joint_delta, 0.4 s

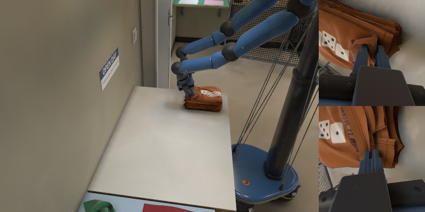R joints -8 40 27 22 -89 -84, 526 -68 103, -39 33 -86, 91 2 -41, 4. L joints -12 39 30 17 -90 103, 522 53 103, -39 -21 -90, 92 2 -40, 18. Torso joints 844. Base. Camera 473 1514 1023, 14 -81 -57, -99 -17 0

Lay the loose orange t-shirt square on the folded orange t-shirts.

R500502496500502499526 L500500500500500500512 B500500500
